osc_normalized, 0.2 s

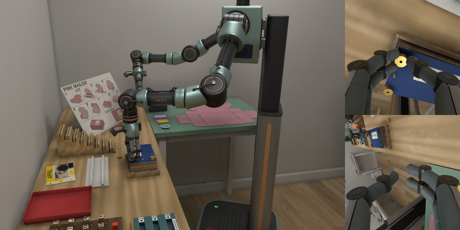R 577 15 215, -31 71 -63, 25 -58 -78, 10, tips 0 -14 146, 12 13 146, -12 13 146. L 422 537 91, 0 0 -100, 69 -73 0, 11, tips 0 14 145, 12 -13 147, -12 -15 147. Base. Camera -32 1619 668, 24 -91 -33, -97 -25 -1

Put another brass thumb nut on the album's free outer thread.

[0.000, 0.000, 0.000, 0.000, 0.000, 0.000, 0.84, 0.000, 0.000, 0.000, 0.000, 0.000, 0.000, 0.000, 0.000, 0.000, 0.002, 0.002, -0.022, 0.000, 0.000, 0.000, 1.00, 0.000, 0.000, 0.000, 0.000, 0.000, 0.000, 0.000, 0.000, 0.000, 0.000, 0.000, 0.000]
